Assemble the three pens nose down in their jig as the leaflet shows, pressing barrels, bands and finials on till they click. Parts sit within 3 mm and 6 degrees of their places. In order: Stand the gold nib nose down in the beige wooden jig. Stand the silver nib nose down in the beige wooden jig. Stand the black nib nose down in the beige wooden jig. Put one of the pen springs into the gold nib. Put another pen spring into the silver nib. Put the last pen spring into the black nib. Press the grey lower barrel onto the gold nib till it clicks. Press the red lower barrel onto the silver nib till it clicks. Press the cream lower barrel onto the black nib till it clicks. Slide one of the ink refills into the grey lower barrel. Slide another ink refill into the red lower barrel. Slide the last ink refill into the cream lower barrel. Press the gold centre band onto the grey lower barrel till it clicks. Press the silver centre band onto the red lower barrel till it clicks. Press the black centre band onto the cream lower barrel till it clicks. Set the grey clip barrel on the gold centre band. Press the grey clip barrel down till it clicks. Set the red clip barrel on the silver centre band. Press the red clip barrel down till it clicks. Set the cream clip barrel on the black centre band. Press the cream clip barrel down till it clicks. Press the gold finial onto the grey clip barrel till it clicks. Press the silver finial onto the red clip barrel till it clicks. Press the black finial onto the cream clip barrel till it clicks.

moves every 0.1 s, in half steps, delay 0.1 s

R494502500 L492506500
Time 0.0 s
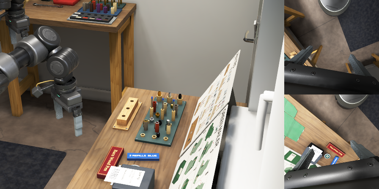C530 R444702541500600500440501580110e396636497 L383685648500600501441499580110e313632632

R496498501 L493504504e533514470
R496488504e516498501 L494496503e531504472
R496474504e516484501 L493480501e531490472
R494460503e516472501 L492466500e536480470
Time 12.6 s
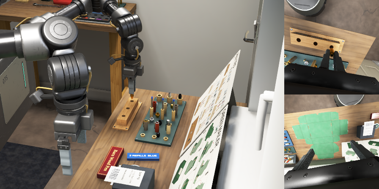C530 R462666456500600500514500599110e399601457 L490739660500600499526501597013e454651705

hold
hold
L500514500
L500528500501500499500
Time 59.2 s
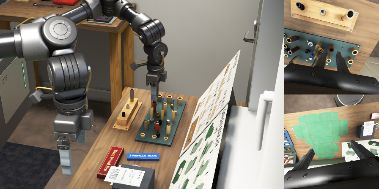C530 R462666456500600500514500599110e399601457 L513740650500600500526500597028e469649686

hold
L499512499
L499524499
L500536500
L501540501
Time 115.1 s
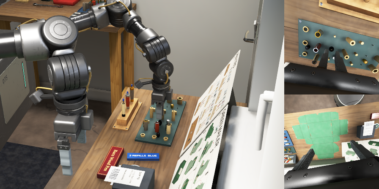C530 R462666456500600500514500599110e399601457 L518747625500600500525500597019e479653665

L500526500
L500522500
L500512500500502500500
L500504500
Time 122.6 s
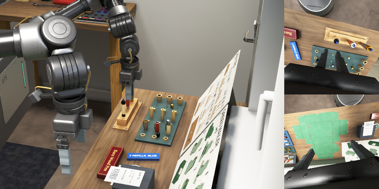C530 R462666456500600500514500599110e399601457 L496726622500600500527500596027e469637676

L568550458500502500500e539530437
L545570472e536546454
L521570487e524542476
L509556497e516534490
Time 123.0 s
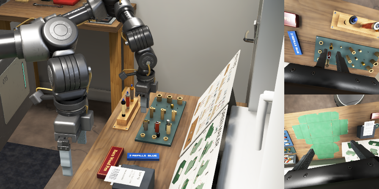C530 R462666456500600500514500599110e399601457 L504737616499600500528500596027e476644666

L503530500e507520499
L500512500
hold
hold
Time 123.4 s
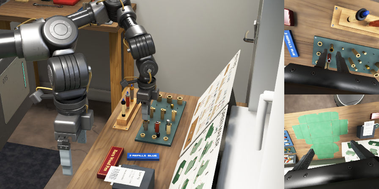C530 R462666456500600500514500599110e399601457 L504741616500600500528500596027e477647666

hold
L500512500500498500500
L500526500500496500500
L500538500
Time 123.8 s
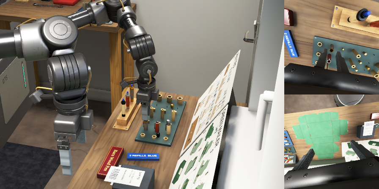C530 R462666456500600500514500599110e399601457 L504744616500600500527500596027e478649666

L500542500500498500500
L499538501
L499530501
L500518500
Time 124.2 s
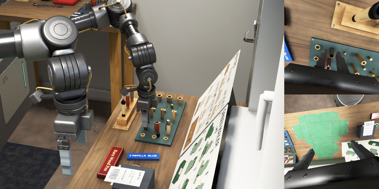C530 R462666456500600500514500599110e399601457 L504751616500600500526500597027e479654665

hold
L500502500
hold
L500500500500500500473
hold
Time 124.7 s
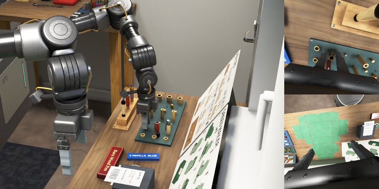C530 R462666456500600500514500599110e399601457 L504752616500600500526500597023e479655665

hold
hold
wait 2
L500490500
L500470500
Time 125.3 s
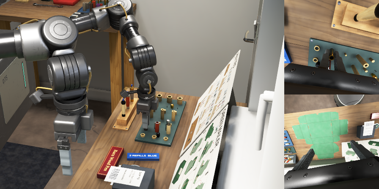C530 R462666456500600500514500599110e399601457 L504752616500600500526500597015e479654665

L499444501
L496422504e483448508
L491414523e473440524
L480422554e462446552
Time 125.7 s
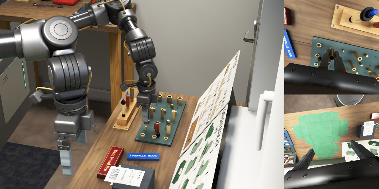C530 R462666456500600500514500599110e399601457 L504740617500600500526500597015e476645668

L471442582
L467456597
L466466604
L464468606
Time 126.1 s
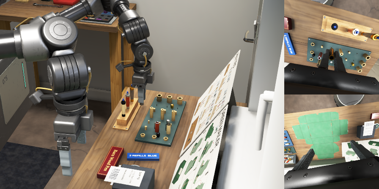C530 R462666456500600500514500599110e399601457 L499729633500600499526501597015e466640685

L466470602e436490583
L467472597
L473482580
L478498558
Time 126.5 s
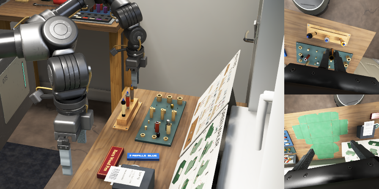C530 R462666456500600500514500599110e399601457 L492723654500600499526501597015e453639701

L489506534
hold
hold
hold
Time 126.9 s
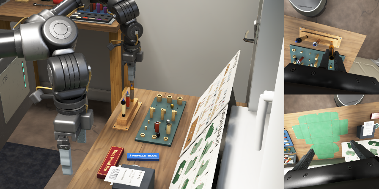C530 R462666456500600500514500599110e399601457 L490723660500600500526500597015e451641704

hold
L500512500
L500524500
L500526500500498500500
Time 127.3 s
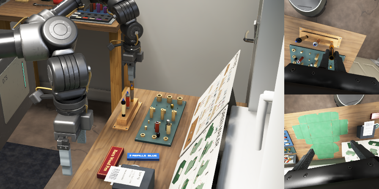C530 R462666456500600500514500599110e399601457 L490725660500600500526500597015e451642704

L500520500
L500514500
L500512500
hold
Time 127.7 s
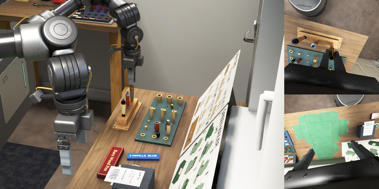C530 R462666456500600500514500599110e399601457 L490728659500600500525500597015e452644704

L500510503
hold
hold
hold
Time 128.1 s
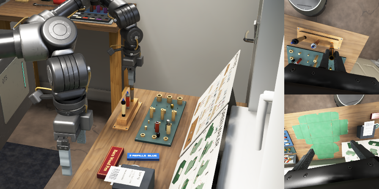C530 R462666456500600500514500599110e399601457 L490728659500600500525500597015e452644705

L499506501
L500504500
L501502501
L500500503500500500510
L499500501
hold
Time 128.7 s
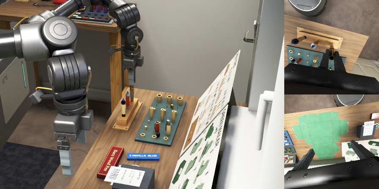C530 R462666456500600500514500599110e399601457 L490728660500600500525500597021e452644705

hold
L500496500
L500484500
L500470500e493478496
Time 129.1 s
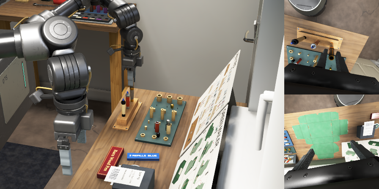C530 R462666456500600500514500599110e399601457 L490727660500600500525500597025e452643705

L500462500e489466491
L500464500e487462490
L500476500e492474491
L500488500
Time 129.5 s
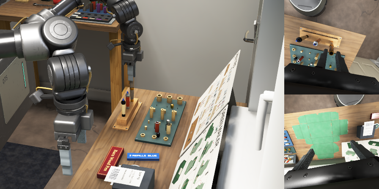C530 R462666456500600500514500599110e399601457 L490721660500600500525500597025e449637703

hold
hold
L500500500500500500475
hold
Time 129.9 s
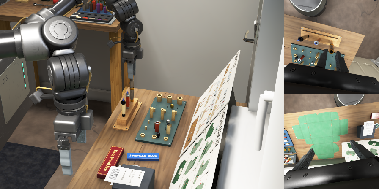C530 R462666456500600500514500599110e399601457 L490720660500600500525500597025e449637703

hold
hold
hold
hold
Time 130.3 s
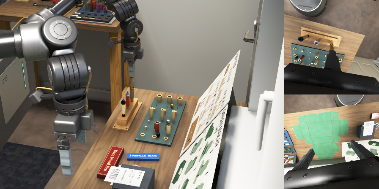C530 R462666456500600500514500599110e399601457 L490720660500600500525500597000e449637703

hold
L499506499
L500512500
L500516500
L501518501
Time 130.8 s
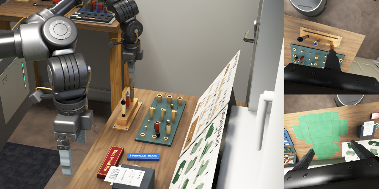C530 R462666456500600500514500599110e399601457 L490722659500600500525500597000e450637703

L500520503
L500524506
L501522504
hold
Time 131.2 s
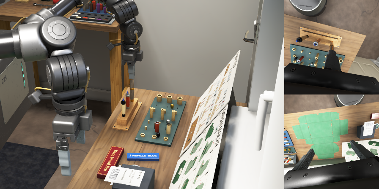C530 R461666456500600500514500599110e399601457 L490723659501600500525500597000e450638704

hold
hold
L500508503
L500496500500500500510
L506484492500502500508
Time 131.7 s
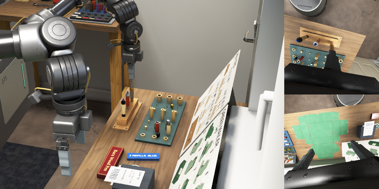C530 R462666456500600500514500599110e399601457 L490722659500600500525500597000e450638703

L514474477500502500512
L526474449
L539482425500502500510
L550490408e556476417
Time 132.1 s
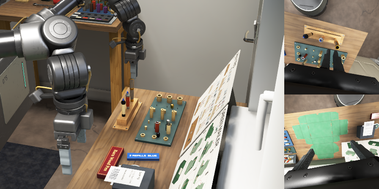C530 R462666456500600500514500599110e399601457 L496718648500600500526500596016e455634695

L554498404500502500504e557480410
L554502404e554488407
L551508407500502500505
L549518413
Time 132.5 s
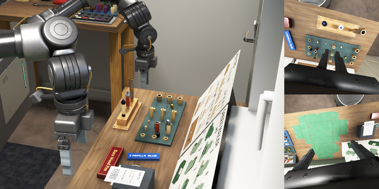C530 R462666456500600500514500599110e399601457 L505718631500600500527500596025e467632676

L544532420
L537550432
L531564446
L521572462
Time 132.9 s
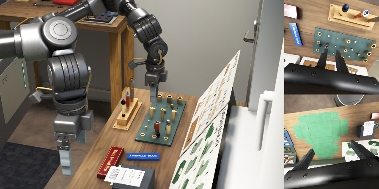C530 R462666456500600500514500599110e399601457 L514729616499600501528500596025e475638661

L513574476499500499503e523542475
L506562489
L503546497
L501524501
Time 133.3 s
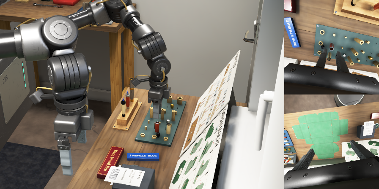C530 R462666456500600500514500599110e399601457 L515741613500600500528500596028e479646657

hold
hold
hold
hold
L500500500
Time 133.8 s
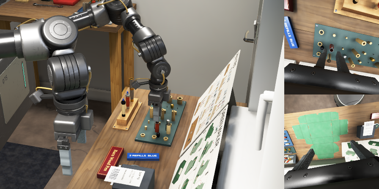C530 R462666456500600500514500599110e399601457 L515741614500600500528500596028e479646658

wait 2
L500512500e504516504
L500526500500498500500e508534506
L500538500
L500542500
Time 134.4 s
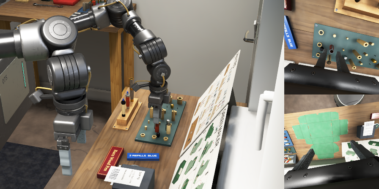C530 R462666456500600500514500599110e399601457 L515747614500600500527500596028e480652658

L500538500
L499532499
L500518500
hold
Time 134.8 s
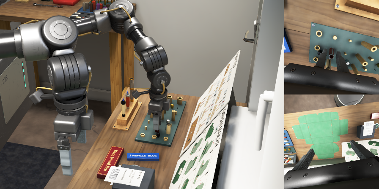C530 R462666456500600500514500599110e399601457 L515752613500600500527500596028e481656658

L500502500
L500500500500500500472
hold
hold
hold
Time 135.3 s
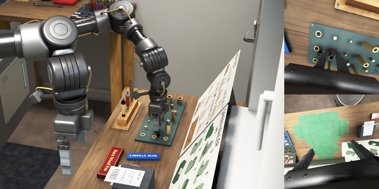C530 R462666456500600500514500599110e399601457 L515752614500600500527500596018e482656658

hold
hold
L499496499
L499480499
L499458501
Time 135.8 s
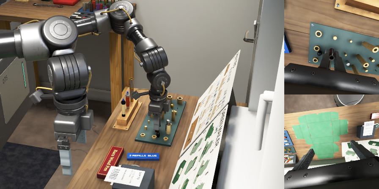C530 R462666456500600500514500599110e399601457 L515752613500600500527500596015e481655658

L496428504
L491408508
L480398520e472432528
L467400535e463430542
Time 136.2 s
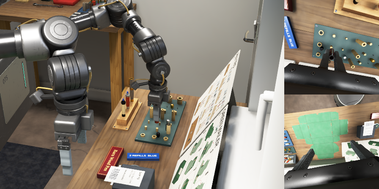C530 R462666456500600500514500599110e399601457 L513734615500600500527500596015e478645662

L450418555e457442565
L437440570e451458582
L427468580e444464589
L422488583e442476589
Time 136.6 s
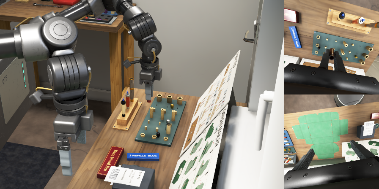C530 R462666456500600500514500599110e399601457 L504721626501600500527500596015e468635677

L423502582501498501500e444492589
L430508575e449508585
L447512555e461512563
L464514538e474510539
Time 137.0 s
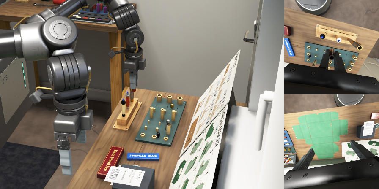C530 R462666456500600500514500599110e399601457 L489722642501600500526500597015e458635693

L483510520e489508520
L494504506e497506508
Le501500499
hold
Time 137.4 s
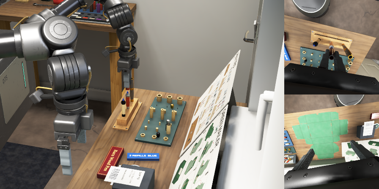C530 R462666456500600500514500599110e399601457 L486723645500600500526500597015e456636696

hold
L500512500
L500524500
L500526500
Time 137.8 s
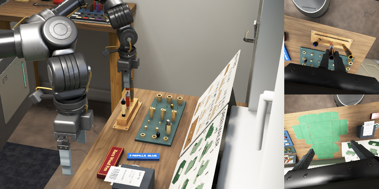C530 R462666456500600500514500599110e399601457 L486725645500600500526500597015e457637695

L500518500
L500514500
L500514500
hold
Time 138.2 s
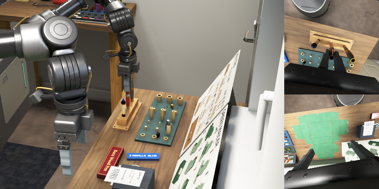C530 R462666456500600500514500599110e399601457 L486728645500600500526500597015e458639695

hold
L500510503499500501500
hold
hold
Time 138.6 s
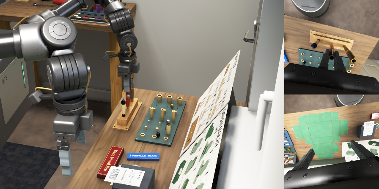C530 R462666456500600500514500599110e399601457 L486728645500600500526500597015e458639696

hold
L501506501
L501504501
L500502500
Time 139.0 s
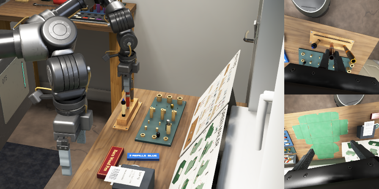C530 R462666456500600500514500599110e399601457 L486728645500600500526500597015e458639696

L499500501500500500510
hold
L500500500
hold
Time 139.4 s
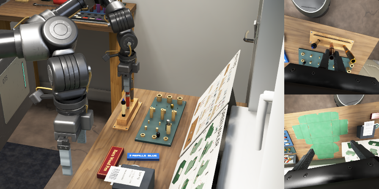C530 R462666456500600500514500599110e399601457 L486728645500600500526500597025e458639696

L500498500
L500484500
L500470500
L500462500
